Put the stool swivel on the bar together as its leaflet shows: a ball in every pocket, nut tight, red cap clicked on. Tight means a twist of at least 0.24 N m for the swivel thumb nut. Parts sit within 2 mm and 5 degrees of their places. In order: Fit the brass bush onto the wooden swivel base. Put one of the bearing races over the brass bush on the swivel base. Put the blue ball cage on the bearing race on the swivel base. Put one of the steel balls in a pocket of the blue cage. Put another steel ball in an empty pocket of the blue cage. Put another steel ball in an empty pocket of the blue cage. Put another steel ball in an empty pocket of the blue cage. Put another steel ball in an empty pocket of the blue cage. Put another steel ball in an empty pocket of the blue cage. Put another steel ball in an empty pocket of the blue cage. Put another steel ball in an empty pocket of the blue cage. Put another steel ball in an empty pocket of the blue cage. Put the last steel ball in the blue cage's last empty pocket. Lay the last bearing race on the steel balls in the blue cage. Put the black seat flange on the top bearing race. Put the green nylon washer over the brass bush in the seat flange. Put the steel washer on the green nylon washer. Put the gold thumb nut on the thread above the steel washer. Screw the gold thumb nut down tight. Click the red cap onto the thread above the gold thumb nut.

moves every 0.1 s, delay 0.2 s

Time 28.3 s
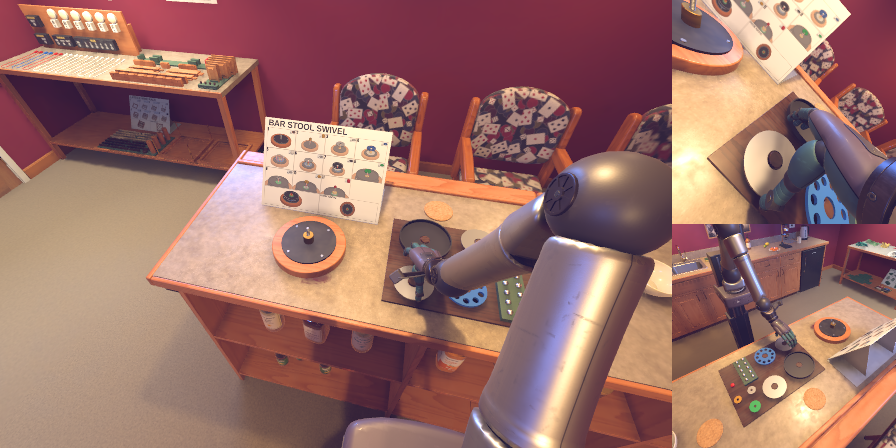C547 R554681369500599511491489599096t515479618i521615619m504616620r487616616l472613596e567552302

R500503498
hold
hold
hold
hold
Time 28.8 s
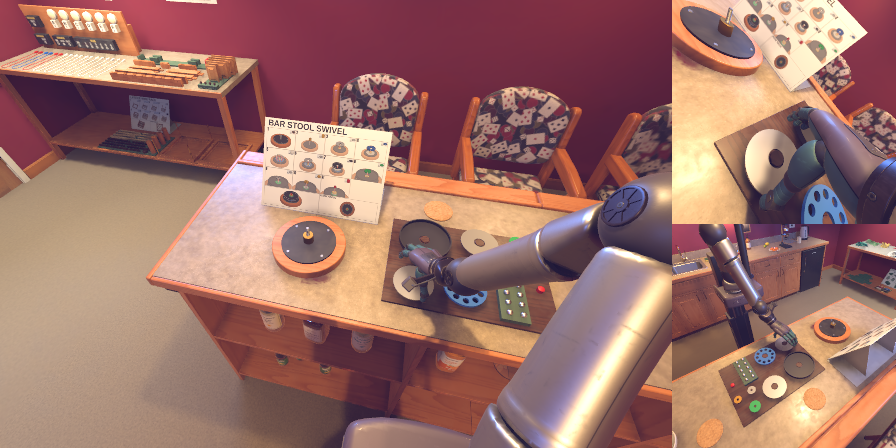C547 R554682369497599511475489596096t515479618i521615619m504616620r487616616l472613596e580555299

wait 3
R500506497
R499514497
R499519497
R499518500
R500512502
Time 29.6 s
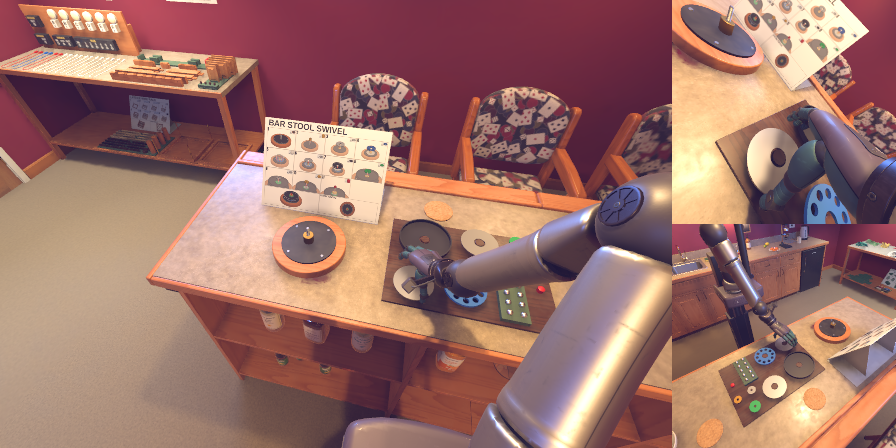C547 R554684369497599511475489596096t515479618i521615619m504616620r487616616l472613596e580557301

R498506504
hold
R499500501
hold
hold
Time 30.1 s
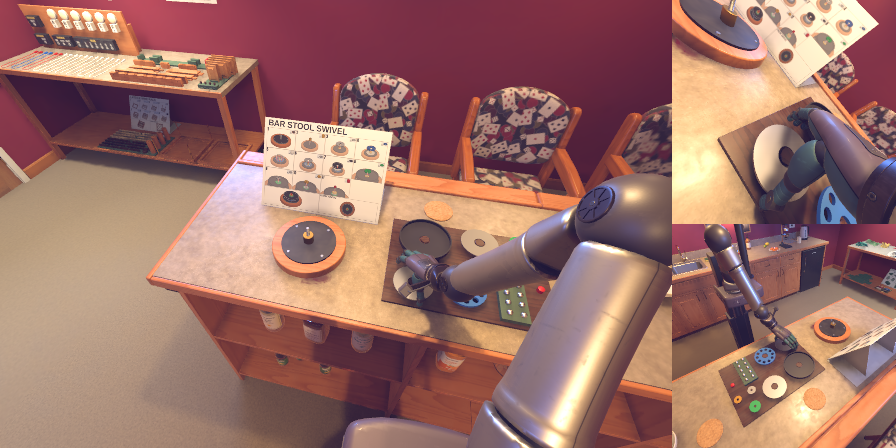C547 R553689370497599511475489596096t515478618i521615619m504616620r487616616l472613596e580560305

hold
hold
R500500500
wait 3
R500499499i500498501m500498502r500498502
Rt500501500i501495502m500494501r499495502
Ri501495502m500494501r499495502
Ri501495502m500494501r499495502
Ri500495502m500494501r500495502
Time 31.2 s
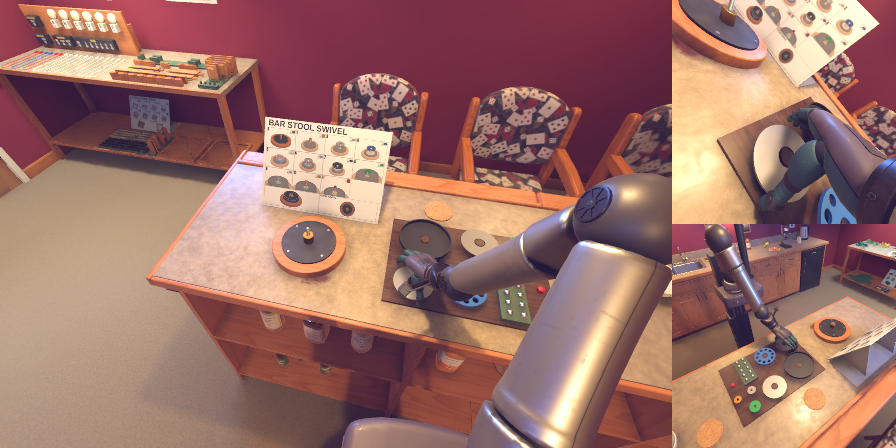C547 R553689370497599511475489596096t515478618i521613619m504614622r487614618l472613596e579561305

Ri500495502m500494501r500495502
Ri500495502m500494501r500495502
Ri500495502m500494501r500494501
Ri500495501m500494500r500494501
Ri500494501m500494500r500494501
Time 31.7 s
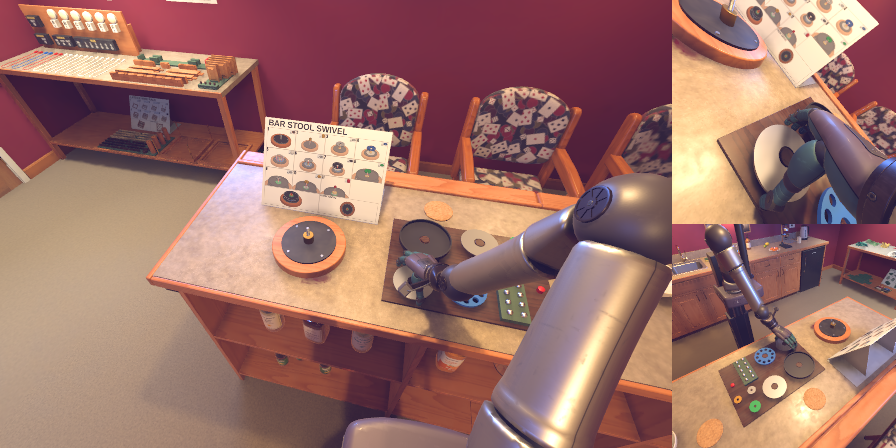C547 R553689370497599511475489596096t515479618i522605623m504604623r486606620l472613596e579561305

Ri500494501r500494501
Ri499494501m500495500r500494501
Ri499494501r500494501
Rr500494501
Ri499494501r501494500
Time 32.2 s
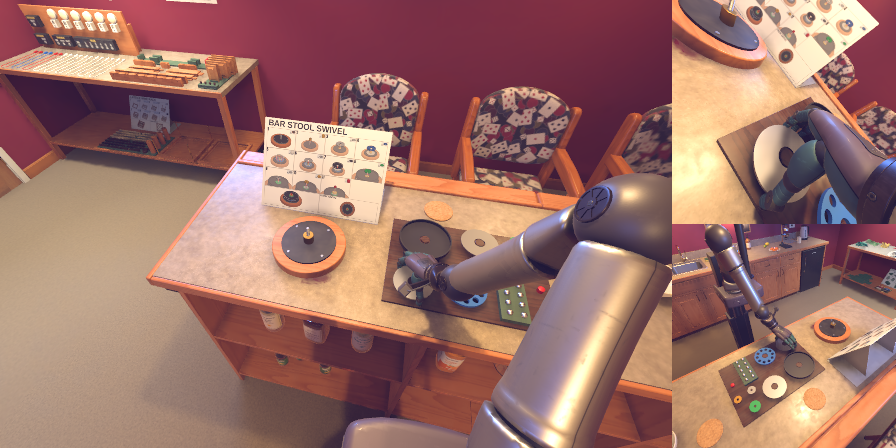C547 R553689370497599511475489596096t515479618i522597624m503600623r487597622l472613596e579561305

hold
R500499498
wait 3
R500497499
R500495499
R500494499
hold
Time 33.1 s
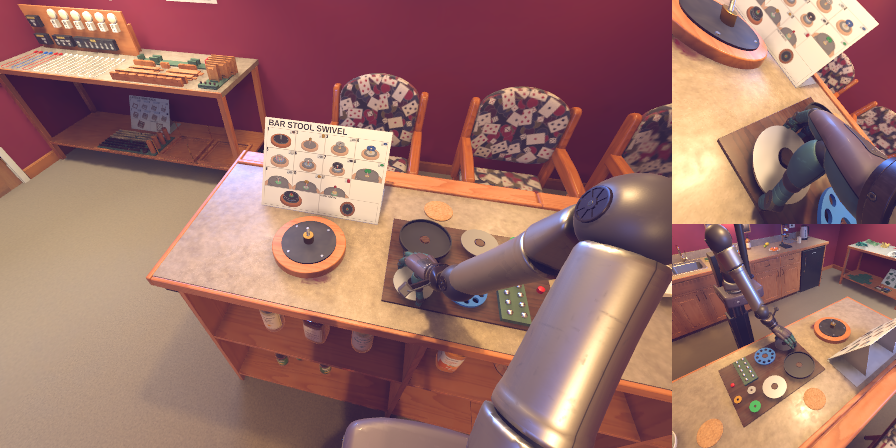C547 R553689370497599511475489596096t516478618i521595625m503599623r487594622l472613596e579560305

hold
hold
hold
R500490499
R500481499
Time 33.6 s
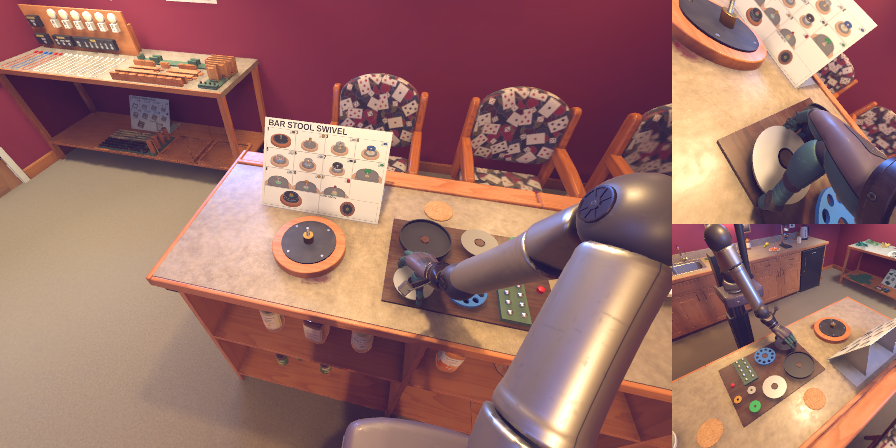C547 R553688370497599511475489596096t517478618i521595625m503599623r487594622l472613596e579560304

R499471500
R497467500
R491470503500499500500
R483477507
R471485513500499500500
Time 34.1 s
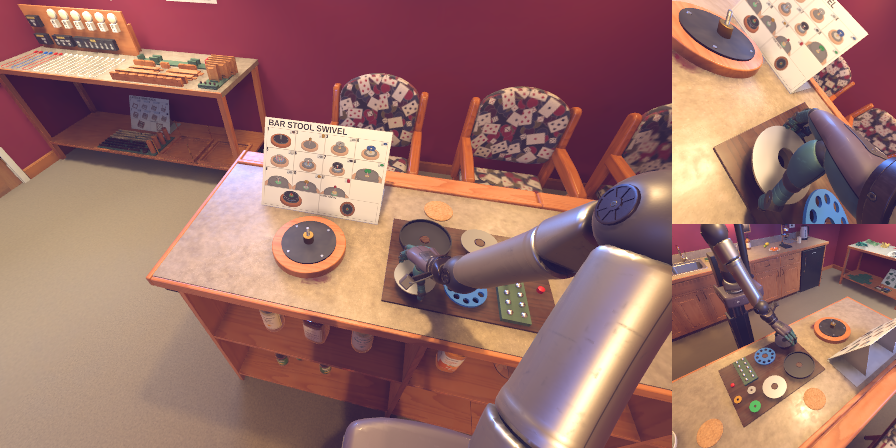C547 R553680370497599511475489596096t517478618i521595625m503599623r487594622l472613596e578554299

R460489519500499500500
R450490523501498500500
R445490525
R442490526501498499500
R442490526500498499500
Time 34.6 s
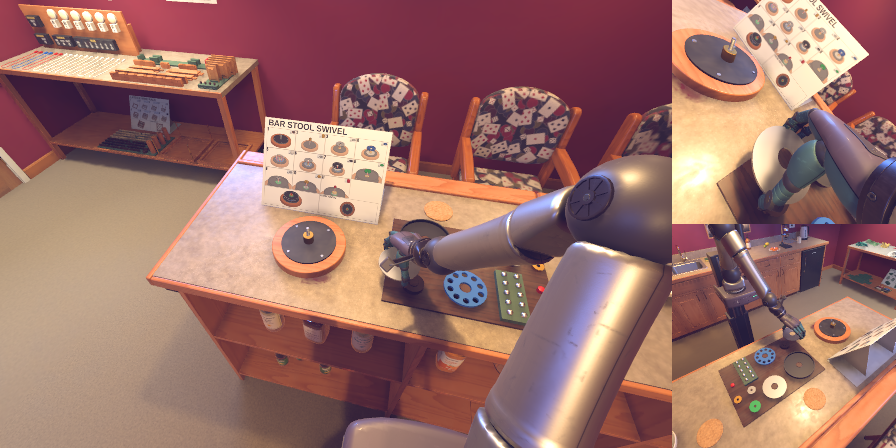C547 R540673377497599511473489596096t517478618i521595625m503599623r487594622l472613596e567551300

R442490526500498500500
R443490526501498500500
R443490526501498500500
R442490526501498500500
R442490526501498500500
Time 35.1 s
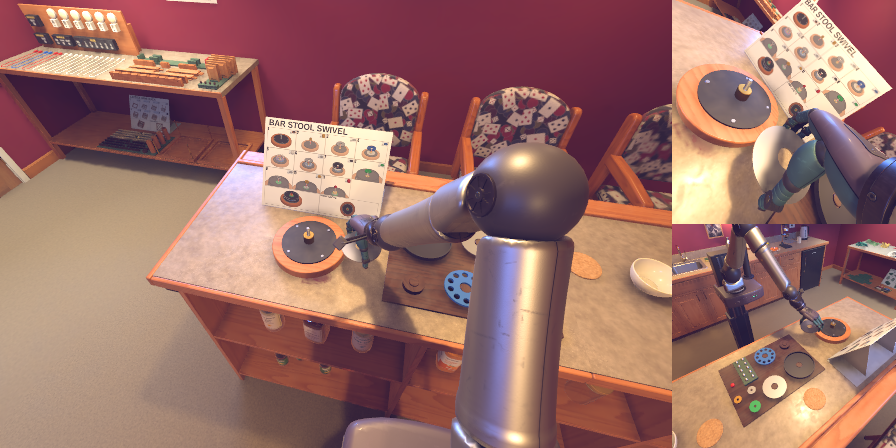C547 R515670389497599511470489595096t517478618i521595625m503599623r487594622l472613596e545552306

R444490526501498500500
R448490523
R454492520501498500500
R465496515
R477502510
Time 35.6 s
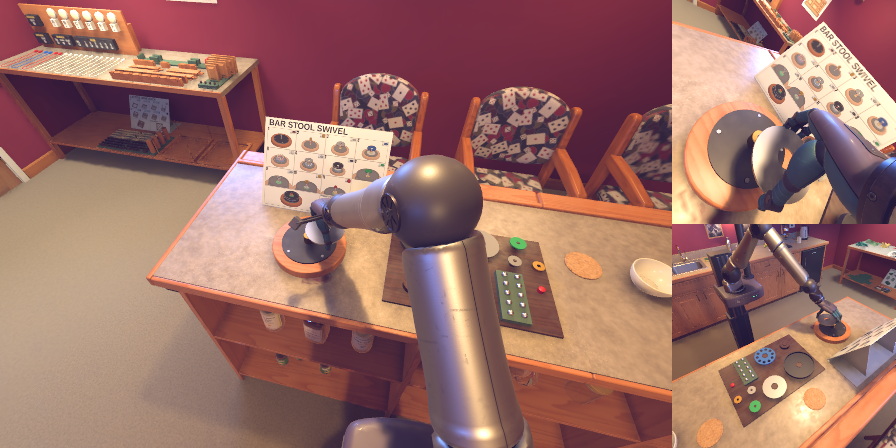C547 R490666401496599511467488594096t517478618i521595625m503599623r487594622l472613596e525558309

R488509505
R495513502
R499511500
hold
hold
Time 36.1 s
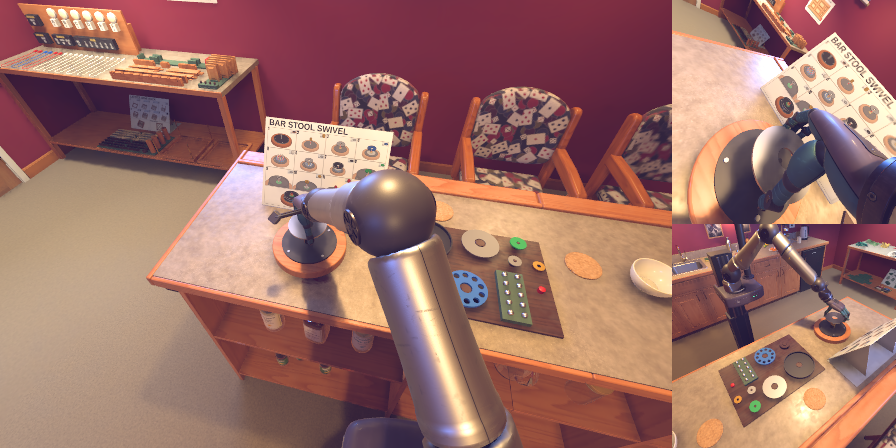C547 R479669406496599512466488593096t517478618i521595625m503599623r487594622l472613596e517564311

hold
hold
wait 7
R502506499
R502515499
R503521499500500501500
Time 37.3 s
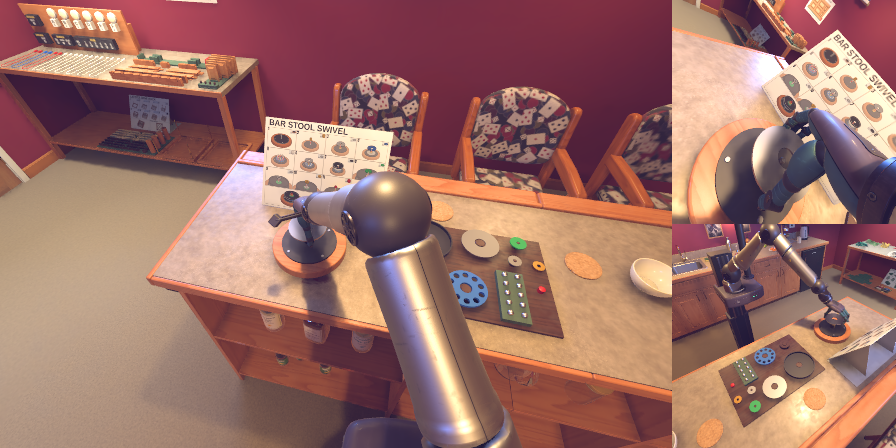C547 R479670406496599512466487593096t517478618i521595625m503599623r487594622l472613596e517565312

R502520499500500501500
R502517498
R500514498499500500500
R500513498497500499500
R501512499496500499500
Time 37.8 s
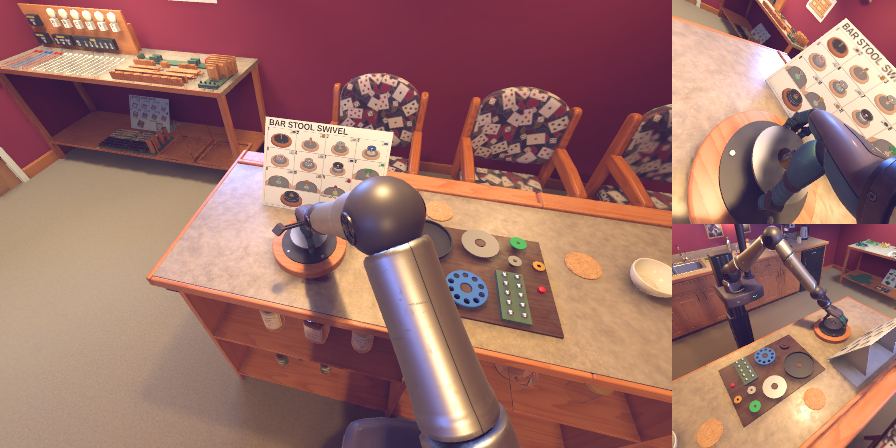C547 R479679406496599512466487593096t517478618i521595625m503599623r487594622l472613596e517569315

R501507499497500499500
R502503499
R501499499
hold
hold
R501499499t499501500i500498500m500498500r500498500
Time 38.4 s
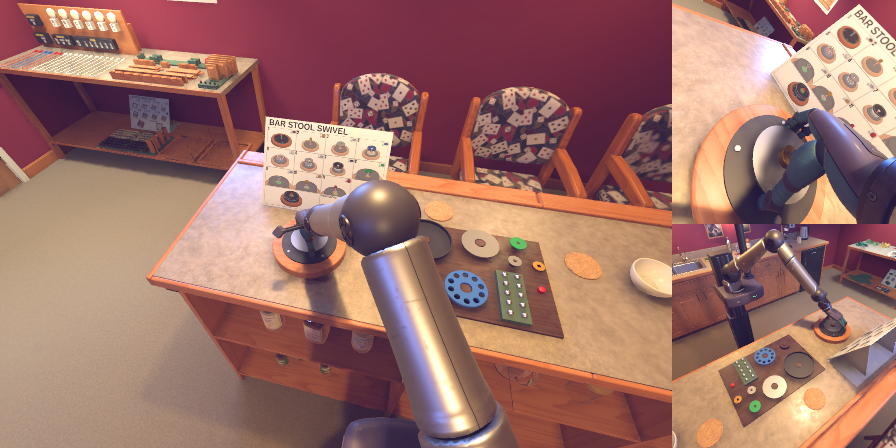C547 R479683406497600508466492594096t517478618i521595625m503599623r487594622l472613596e516573318

Rt500501500i500500501m500500501r500501500
Rt501498499i500502500m500502500r500502500l500502498
Rt505495497i500504500m500504500r500504500l500504496
Rt501491494i500512497m500515496r500514498l498509491
Rt496492494i500519493m500516495r501516496l499506495
Rt495497498m501512496r501514495l500501500
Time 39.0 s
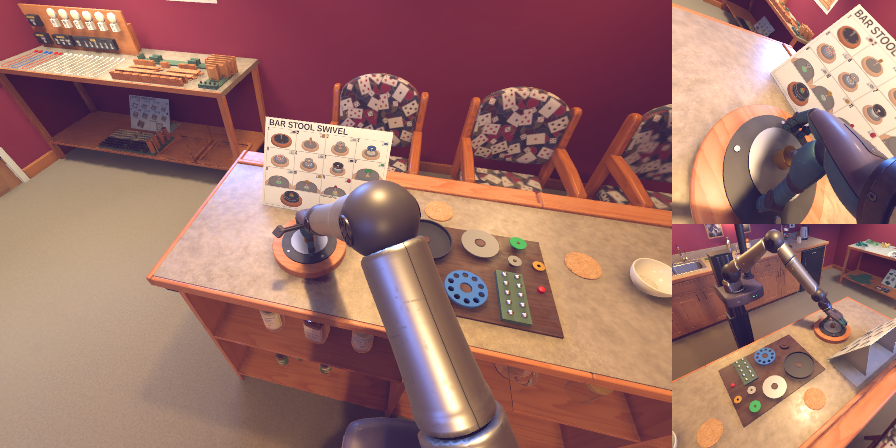C547 R479683406497600508466492594096t520475616i521599625m503602623r487597622l472616593e516573318

Rt497503502r500510495l501494506
Rt499507505m501501500l501493506
Rt501507505
Rt502504503r500501500
Rt502502501
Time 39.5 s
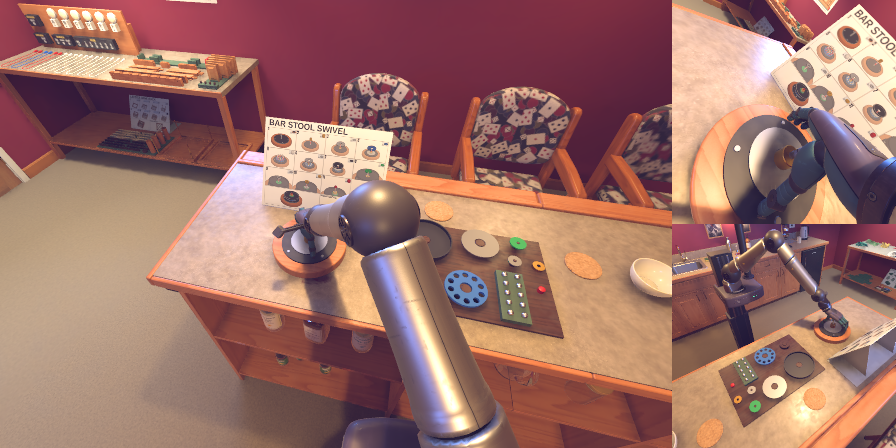C547 R479683406497600508466492594096t515474616i521616618m504617619r487617616l472614595e516573318

R501492499t501502500l500500501
R501479499t499502500l500501500
R502467498t498501500
R505459496
R511462494500501500500
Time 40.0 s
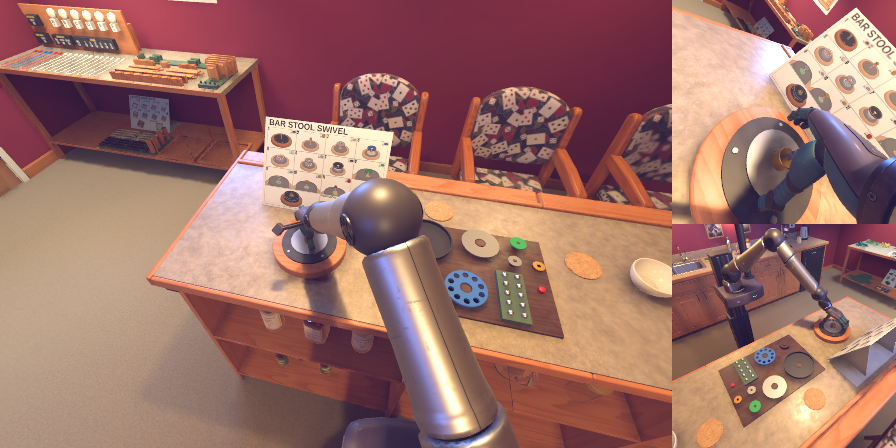C547 R479680406497600508466492594096t517478617i521616618m504617619r487617616l472614595e517571317

R518469492500503500500
R527479489500504500500
R537489485500505500500
R547496481500506500500
R555501478500507500500
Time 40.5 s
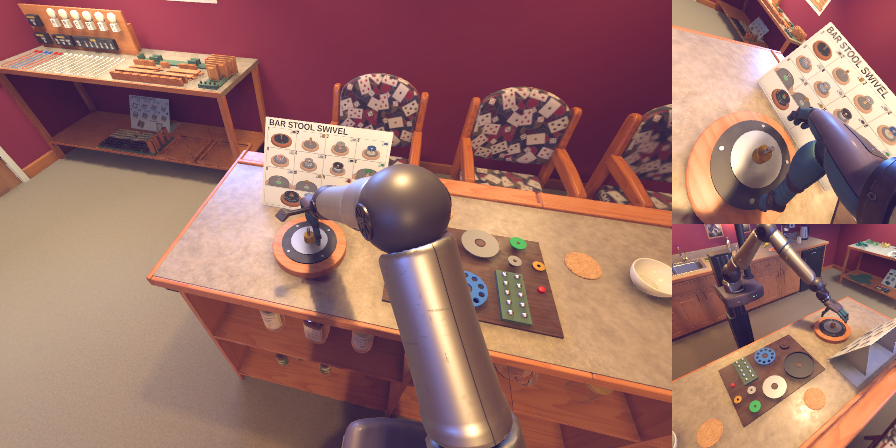C547 R486666404497600508469491595096t515478617i521616618m504617619r487617616l472614595e521561310

R559503476500508500500
R561504475500508500500
R562504475500509500500
R562504475500508500500
R561504475500508500500
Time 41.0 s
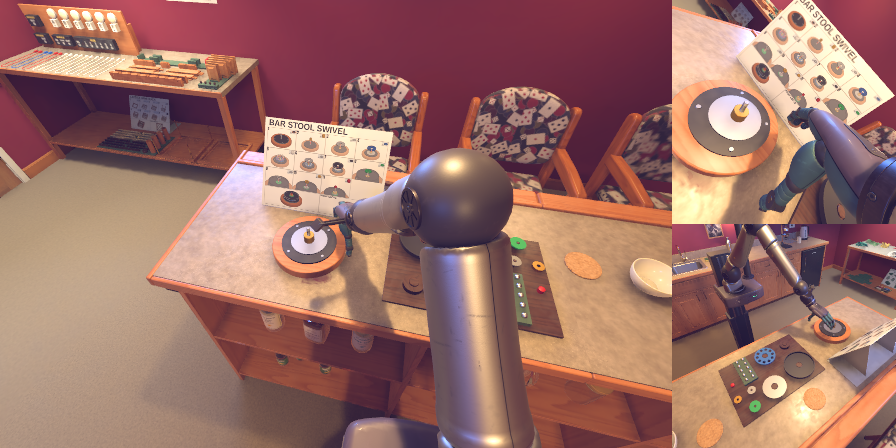C547 R510667394498600509480491598096t515478617i521616618m504617619r487617616l472614595e531553306

R561504475499508499500
R561504476499509500500
R561504475500509500500
R562504475500508500500
R562504475500508500500
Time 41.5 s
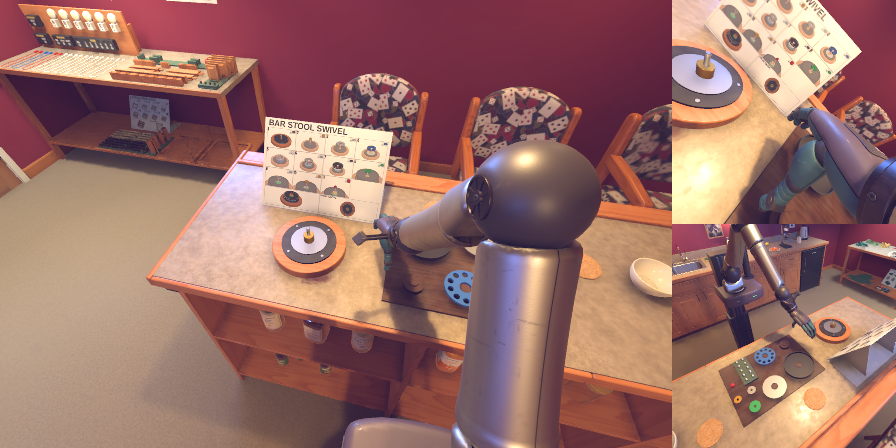C547 R537669384499600509493491599096t515478617i521616618m504617619r487617616l472614595e545548301

R562504475500508500500
R561504476500509500500
R561504476500508500500
R560504476500508500500
R557504477500508500500
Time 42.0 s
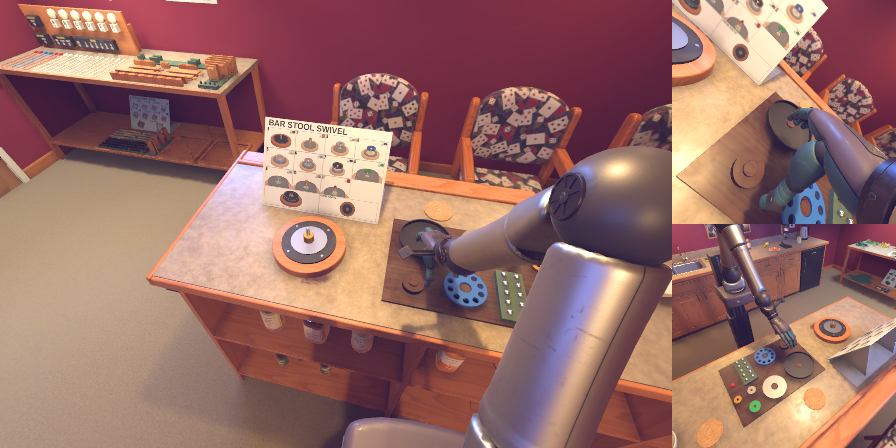C547 R563671373500600509506491599096t515478617i521616618m504617619r487617616l472614595e562547296

R549505480500507500500
R537508484500505500500
R526514489500504500500
R516520493
R508523496
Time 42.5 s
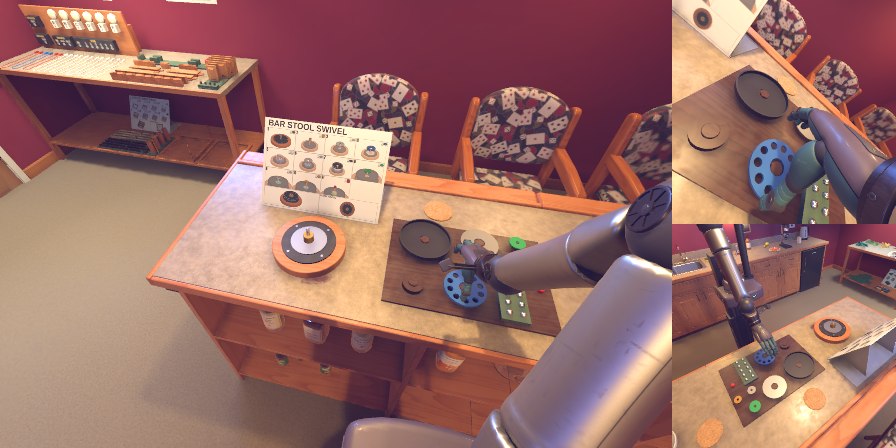C547 R585674365501600509516491598096t515478617i521616618m504617619r487617616l472614595e576548290

R503520498
hold
hold
hold
hold
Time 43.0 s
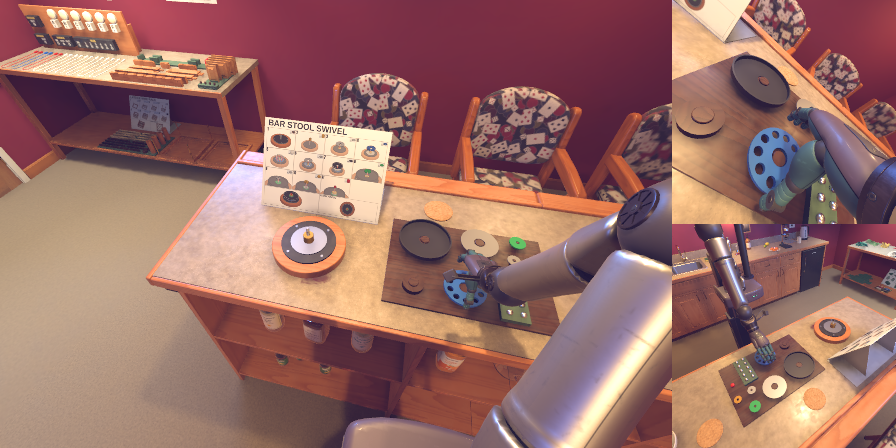C547 R588682364501600509518491598096t515478617i521616618m504617619r487617616l472614595e580553295

hold
hold
R499500499
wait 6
R501506499
R502512499
